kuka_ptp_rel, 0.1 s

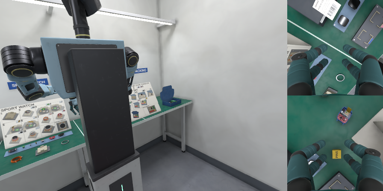R joints 30 7 -13 58 -2 -75 143, 582 -272 70, 23 -21 -95, -68 -73 0, 39, tips 19 -28 131, 19 27 131, -19 28 131, -19 -28 131. L joints 59 8 -72 59 59 -74 80, 558 6 157, 11 -16 -98, -84 -54 0, 32, tips 19 24 131, 19 -24 131, -19 -24 131, -19 24 131. Torso joints 862. Base. Camera -619 169 506, 80 -56 -23, -59 -80 -8

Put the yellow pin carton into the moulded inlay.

R: PTP_REL {A1 0.07, A2 -0.23, A3 -0.02, A4 -1.48, A5 -0.23, A6 1.35, A7 0.21}
R: GRIP(38.9)
L: GRIP(31.7)
